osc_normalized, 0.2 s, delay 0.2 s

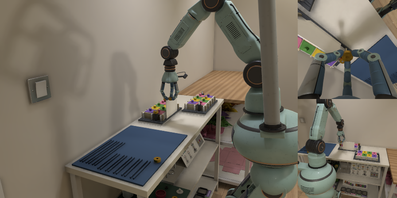R 436 -73 156, 0 1 -100, -19 98 1, 23, tips 0 -19 147, 17 10 146, -17 10 146. Base. Camera -110 1157 537, 47 -84 -28, -88 -48 -4

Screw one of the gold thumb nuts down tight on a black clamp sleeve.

[-0.028, -0.293, 0.022, 0.000, 0.000, 0.000, 0.89, 0.000, 0.000, 0.000, -0.001, -0.007, 0.000, 0.000, 0.000, 0.000, 0.000, 0.000, 0.000]
